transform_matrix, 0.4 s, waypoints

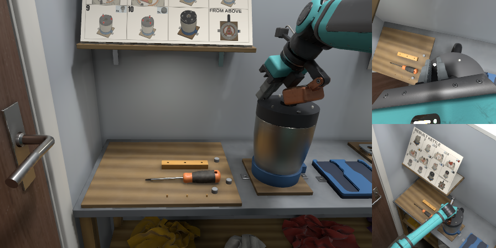R 487 148 243, 41 40 -82, 70 -72 0, 14. Base. Camera -226 185 451, 89 22 -41, 25 -97 3
matrix: 0.591 0.696 0.409 0.487 0.572 -0.718 0.395 0.148 0.569 0.000 -0.823 0.243; gripper: 0.014
base: 0.000 0.000 0.000

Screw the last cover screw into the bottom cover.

matrix: -0.008 1.000 -0.002 0.487 0.819 0.007 0.574 0.149 0.574 0.003 -0.819 0.243
